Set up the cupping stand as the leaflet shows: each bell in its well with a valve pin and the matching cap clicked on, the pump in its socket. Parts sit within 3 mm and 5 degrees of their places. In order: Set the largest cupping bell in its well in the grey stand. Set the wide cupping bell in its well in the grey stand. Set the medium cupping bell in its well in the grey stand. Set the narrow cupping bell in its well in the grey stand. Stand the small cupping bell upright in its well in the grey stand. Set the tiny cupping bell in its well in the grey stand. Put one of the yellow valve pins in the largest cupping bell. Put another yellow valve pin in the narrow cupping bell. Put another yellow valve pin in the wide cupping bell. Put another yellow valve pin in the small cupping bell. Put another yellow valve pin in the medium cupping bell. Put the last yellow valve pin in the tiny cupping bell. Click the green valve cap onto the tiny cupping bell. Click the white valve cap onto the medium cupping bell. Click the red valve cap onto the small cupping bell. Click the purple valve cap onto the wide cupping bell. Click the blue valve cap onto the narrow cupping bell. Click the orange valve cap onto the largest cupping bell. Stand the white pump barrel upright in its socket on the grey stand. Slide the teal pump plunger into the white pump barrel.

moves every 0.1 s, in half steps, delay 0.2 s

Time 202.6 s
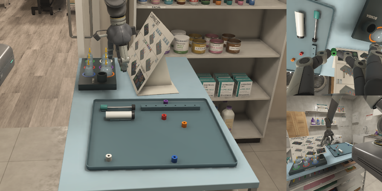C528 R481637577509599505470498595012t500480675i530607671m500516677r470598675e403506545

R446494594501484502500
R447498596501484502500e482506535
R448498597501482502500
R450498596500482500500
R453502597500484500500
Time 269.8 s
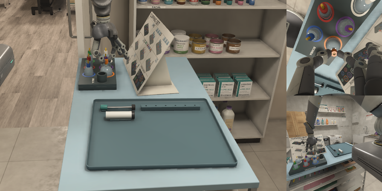C528 R461651623504600503580495559012t500481675i530598676m500516677r470595677e392521580

R500512500
R500510500
R500508500
hold
hold
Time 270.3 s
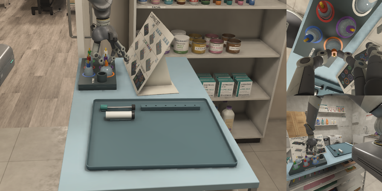C528 R461654623504600503580495559012t500481675i530598676m500516677r470595677e392522581

hold
R499502498t500519491i500500499m500472487
R500506500t500520491m500471486
R500510500m500470486
R500510500i500497501
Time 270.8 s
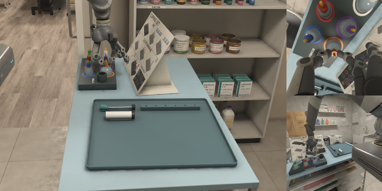C528 R461654623504600503580495559012t500481675i530597675m500516677r470595677e393523581

R500514500
R500516500
R500516500
R500518500
hold
R500516500
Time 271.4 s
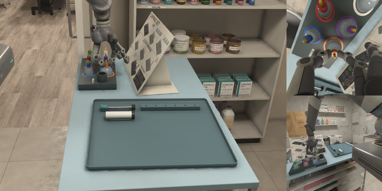C528 R461655623504600503580495559011t500482674i530595676m500517677r470595677e393523582

R500508500
R500500500
R500500500m500469485
hold
hold
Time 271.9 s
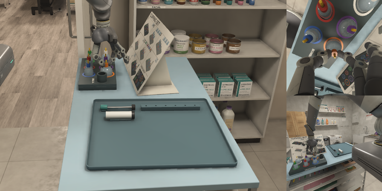C528 R461655623504600503580495559012t500482674i530595676m500517677r470595677e393523581

R500500500t500510496m500483493
R500498500t500501500m500499500
Rt500499500m500501500
R500494500t500497500m500502500
R501480497t500496500m500503500
R502466489500498500500t500491500i500509496m500508500r500509496
R506468458500488500500t500483500i500517491m500517500r500517491
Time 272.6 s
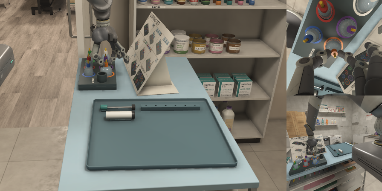C528 R461654623504600503580495559016t500480675i530595676m500519678r470595677e393523581

R514480425499478498500t500479500i500517491m500521500r500521487
R519494407496472498500i500516489m500516500r500517488
R518502403496470498500t500490500i500514489r500514489
R517508401498468497500i500512491r500509492e517478456
R517510401498468497500r500506495
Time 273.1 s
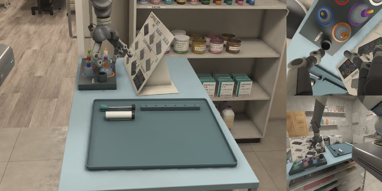C528 R464649606505600502568494573058t500459675i530614665m500540678r470616664e394515572

R516512399496470498500i500504497
R516512399496470498500
R519512400498470497500
R517512401498470497500
R517510401498470497500
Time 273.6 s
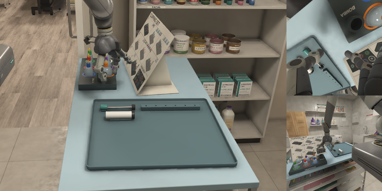C528 R469651581507600503546494589062t500457675i530625657m500542678r470624657e400510558

R517510401496470498500
R519512400495470496500
R517516401497470495500
R516518407498470497500e527502445
R515520412498472497500e527506449
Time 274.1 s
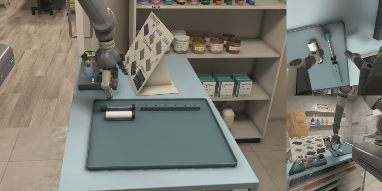C528 R474655551510599503514496599062t500456675i530625657m500542678r470624657e407507542

R511522436499478498500
R507522460499486498500
R504512481499492498500
hold
hold
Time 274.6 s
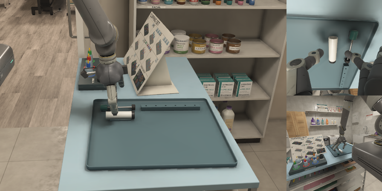C528 R478661533512599504493497600062t500456675i530625657m500542678r470624657e415509529

R500500500
R502504499t500503500m500496500
R502514499500502500500t500511500m500488500
R500524500
R500530500t500511500m500488500
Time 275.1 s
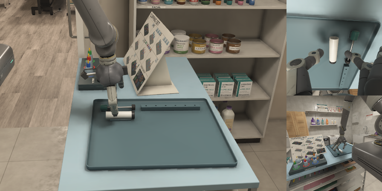C528 R478661533512599504492497600060t500457675i530625657m500540678r470624657e415510528

R500528500t500511500m500488500
R500522500t500511500m500488500
R500518500t500511500m500494500
R500514500t500504500m500495500
R497512499m500494498
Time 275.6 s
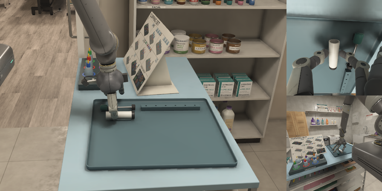C528 R478668533512599504493497600026t500473675i530625657m500522678r470624657e420514528

Rt500509497i500497503m500481493r500496504
Rt500517494i500493506m500470487r500493506
R498506501t500520492i500491507m500469486r500493506
Rt500521492i500490508r500492506
R498502501i500493505r500492506
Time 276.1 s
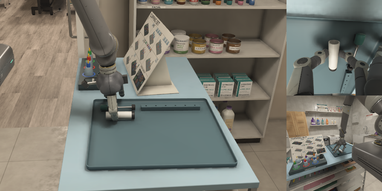C528 R478669533512599504493497600023t500474676i530620661m500520677r470620661e422515528

R497488502499500503500i500496503r500492506
R499470506502502506500r500492505
R498458515504506514500r500492505
R496456524508510523500
R497458535511512531500r500494504
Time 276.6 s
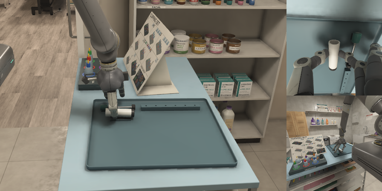C528 R477665534509600504494496600023t500474675i530608670m500520677r470608670e420513529

R495464544512512533500
R491470549512512533500
R492472550510514534500i500499500r500500499e525524513
R492476550510514534500
R491480553512512533500r500501499
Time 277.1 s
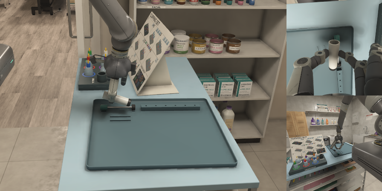C528 R475656544485598513506488599023t500474675i530609670m500520677r470601674e421514529

R490482551512512533500i500496502r500496502
R489482550512512533500i500493504r500494503
R489482553512514533500
R490482554512514533500i500494503
R489484553512512533500r500498501
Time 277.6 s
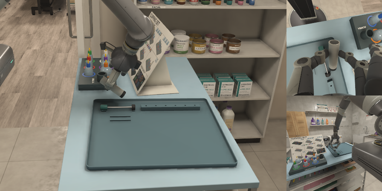C528 R472649560456586527525483595023t500474675i530603673m500520677r470598675e429522531

R489484553512512533500
R487484551512514533500i500497501
R487484551512514533500
R489486553512514533500i500497501r500499500
R489486553513512532500e527544504
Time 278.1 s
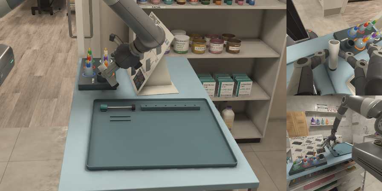C528 R468644573438568539540484590023t500474675i530598675m500520677r470595676e438533531

R487486551513512532500
R487486554511514531500
R487488554511514531500
R487490554512514533500
R486496552512514533500
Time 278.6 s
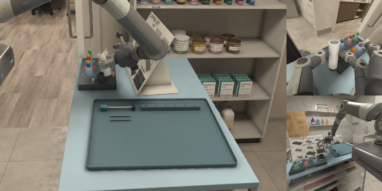C528 R464639590426539555556490582023t500474675i530595676m500520677r470594676e444544532

R489502545511512528500
R490512533509508521500
R495520518504506514500
R498512508
R498504501501502502500
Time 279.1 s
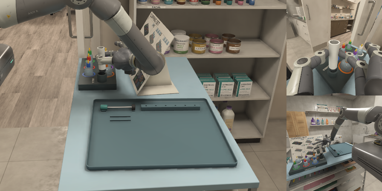C528 R461639601425516564565498576023t500474675i530595676m500520677r470594676e449556532

hold
R500500500
hold
R500506500
R497512499
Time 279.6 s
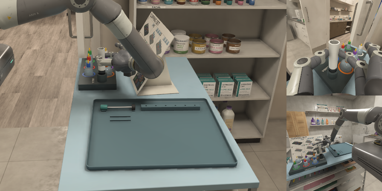C528 R461640603426513565566500575023t500474675i530595676m500520677r470594676e450559532

R498518501501500502500
R500522500
R500530500e504522509
R500536500
R500530500
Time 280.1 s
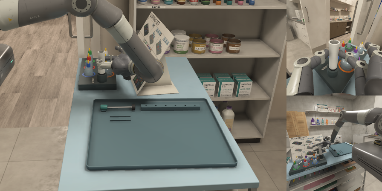C528 R461645603425512565566500575023t500474675i530595676m500520677r470594676e451562532

R499520498
R499512498
R500508500
hold
hold
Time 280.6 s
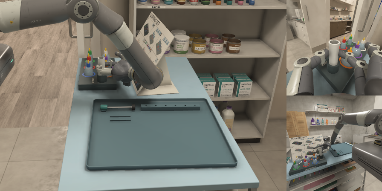C528 R461651602425512565566500575023t500474675i530595676m500520677r470594676e452568534

Rt500516494m500477491
R500500500t500505499m500492498
R500498500t500499500m500501500
R501498497t500498500m500502500
R513496487t500497500m500503500
R526492474499500498500t500496500m500503500
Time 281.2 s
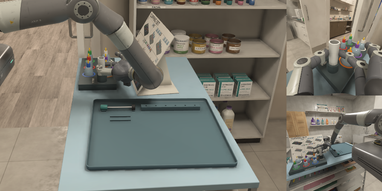C528 R461651603425512565566500575026t500473676i530595676m500522678r470594676e452568534

R528486463497496492500t500488500i500514492m500513500r500515492
R521482458496494486500i500517491m500514500r500520489
R512486459491490479500t500491500i500517490r500522486
R505494459490486473500i500515490r500517488
R500500460489484472500i500513490r500512491
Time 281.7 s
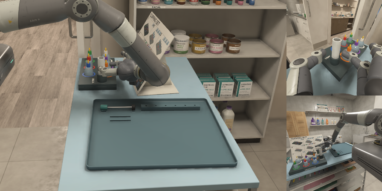C528 R467648594425520563564497577049t500463676i530608669m500535678r470609669e452566530

R500502460488486470500i500511492
R500504460489486469500r500504497e476444515
R498506461489484469500i500503497
R500508462488484470500
R498506461488486470500
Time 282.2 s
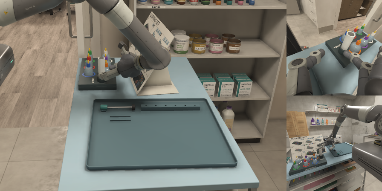C528 R467649582427547550551489585055t500460676i530624658m500538678r470624657e448551530

R498506461488486470500
R500508462488484470500
R498510461487484468500
R497510462488486470500
R497508462488486470500
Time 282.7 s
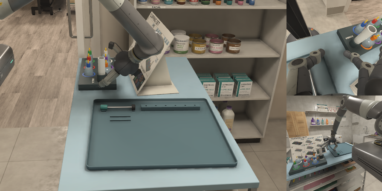C528 R467653571438571534535486593055t500460676i530624657m500538678r470624657e440537533

R498510461488486470500
R498512463489486469500
R497512462489486469500
R497512462487486468500
R496514464487484468500
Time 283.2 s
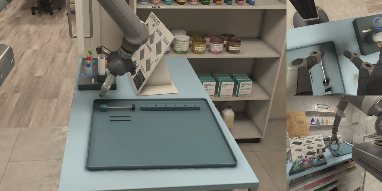C528 R467656561456588520520487597055t500460676i530624657m500538678r470624658e430524535

R497516466488486470500
R497518469490488473500
R498516478491490479500
R500514488493492485500
R498508497496496491500
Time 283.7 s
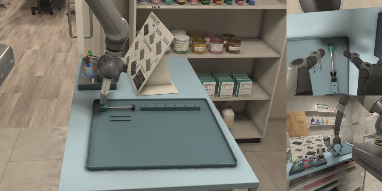C528 R467661550483598506503495600055t500460676i530624657m500538678r470624658e420515537

R499502498
R499500498
hold
hold
hold
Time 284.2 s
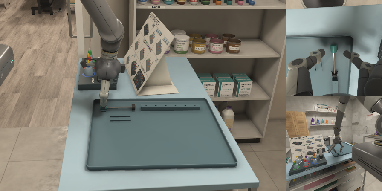C528 R467662549488599503501497600055t500460676i530624657m500538678r470624658e418514538

R500510500500492500500t500508500m500491500
R500522500500484500500t500512500m500488500e514514510
R500524500t500512500m500488500
R498522501500496500500t500512500m500488500
R497518499t500512500m500488500
R500516500t500509500m500492500
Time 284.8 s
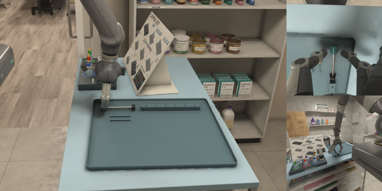C528 R467666549488599502493497600036t500469676i530624657m500528678r470624658e420516539

R500510500t500506498i500498502m500491497r500499500
R500506500t500513495i500496504m500481492r500496503
Rt500520491i500493506m500470485r500493506
R500504500t500521491i500492506m500469485r500493506
Ri500492506r500494504
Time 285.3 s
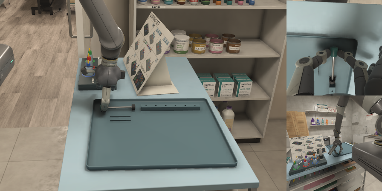C528 R466670549488599502493497600016t500479675i530623658m500518677r470620661e422518539

Ri500492506r500495504
R500500500i500492505r500496503
R501484502499500503500i500492505r500493504
R499466503502502506500i500492505r500496503
R501454509504506514500i500492505r500498501
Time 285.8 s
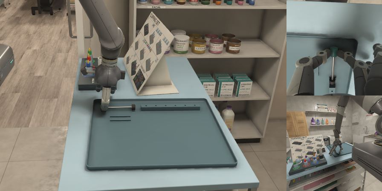C528 R467670549488599502493497600014t500479675i530611667m500517677r470611668e422518539

R501450516508510523500i500492505r500497501
R502450522511512531500i500491504r500500499
R501450528512512533500
R501452531510514534500
R500454533510514534500
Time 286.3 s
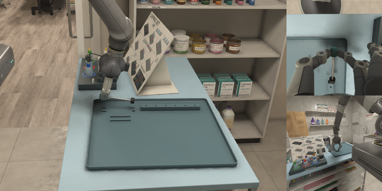C528 R466658553472596509500491600014t500479675i530599674m500517677r470601675e422516536

R499458536513512535500
R499458539513512535500
R499458536510514534500
R499458539510514534500
R497460540513514535500
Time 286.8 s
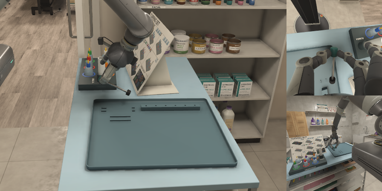C528 R465645562447582522516484597014t500479675i530595675m500517677r470601674e429523533

R497460540513514535500
R497462540513512535500
R497462540512512533500
R497460540512514533500e524534497
R497460540511514536500
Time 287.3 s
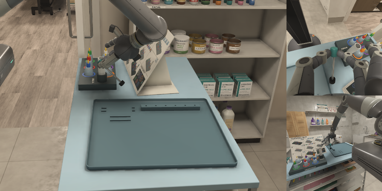C528 R465634572430562536531482593014t500479675i530595675m500517677r470601674e437532530

R495462541511514536500
R497462540513514535500
R495460541512512533500
R494462539512512533500
R495464541512514533500
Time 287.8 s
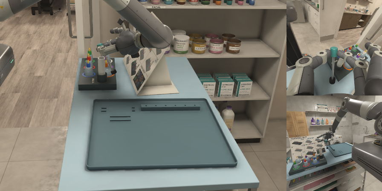C528 R463621585420530551549486586014t500479675i530595675m500517677r470601674e443541529

R494466542512514533500
R494466542512512533500
R495474541509512530500
R496492531508510523500
R496508519505506516500
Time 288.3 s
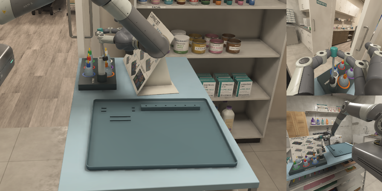C528 R462610597421500562562495579014t500479675i530595675m500517677r470601674e446546528

R498510508503504508500
hold
hold
R499506498
R499514498e503508508
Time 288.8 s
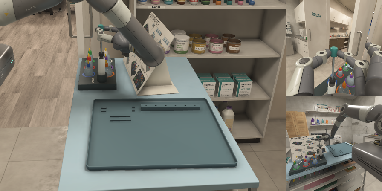C528 R461610602426488566566500575014t500479675i530595675m500517677r470602674e447550529

R500518500
R498522501
R499536498
R500550500
R500560500
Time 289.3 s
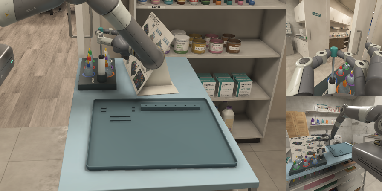C528 R461613602426488566566500575014t500479675i530595675m500517677r470602674e448552530

R500564500
R500560500e513548509
R499554498e509542511
R498538501e506530510
R500524500
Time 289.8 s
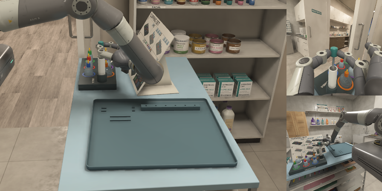C528 R461628602425487565566500575014t500479675i530595675m500517677r470602674e452565531

R500514500
R499510498
hold
R500502500
hold
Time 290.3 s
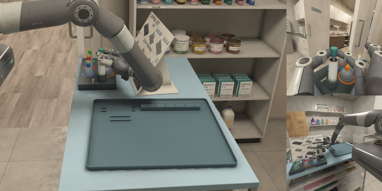C528 R461637602426488566566500575014t500479675i530595675m500517677r470602674e453570532

hold
Rt500516494i500499501m500478491r500505497
R499500498t500505498i500500501m500492497r500502499
R499498498t500499500i500500499m500501500r500500501
R502498499t500498500i500500499m500502500
R512500490t500497500m500503500r500499500
R525500477t500496500i500501500m500503500r500498501
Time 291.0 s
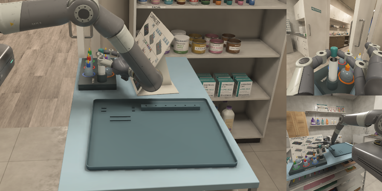C528 R461637602426488566566500575016t500479675i530595676m500518678r470603674e453570532

R542488461t500487500i500515493m500513500r500512493
R551476453t500481500i500517491m500520500r500516489
R554460454i500521488r500513491e507518434
R550452456i500517488r500513490e505516430
R540460462t500495500i500512491m500504500r500512490e503514448
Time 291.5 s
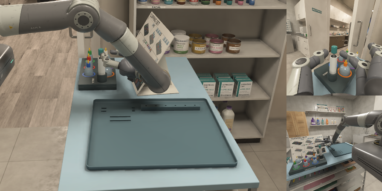C528 R470634594426488566566500575039t500468675i530606670m500530678r470610669e454574525

R525472477i500506495e502512466
R512486490i500505496r500508493e500510478
Rr500508493
Rr500505496
Ri500502498r500503497
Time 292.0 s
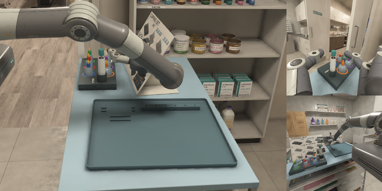C528 R479625586425488566566500575059t500458675i530623659m500540678r470619662e455577512

hold
R500498500
hold
hold
hold
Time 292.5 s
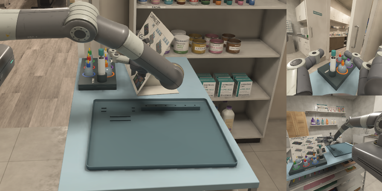C528 R479625586426488566566500575059t500457675i530623659m500540678r470624657e455577512

hold
hold
hold
hold
hold
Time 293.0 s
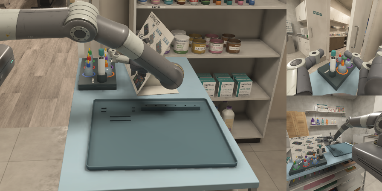C528 R479625586426488566566500575059t500457675i530623659m500540678r470624657e455577512

hold
hold
hold
hold
hold
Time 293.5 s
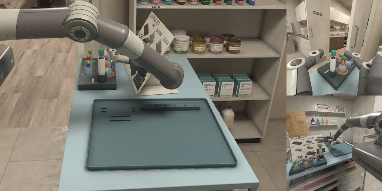C528 R479625586426488566566500575059t500457675i530623659m500540678r470624657e455577512

done
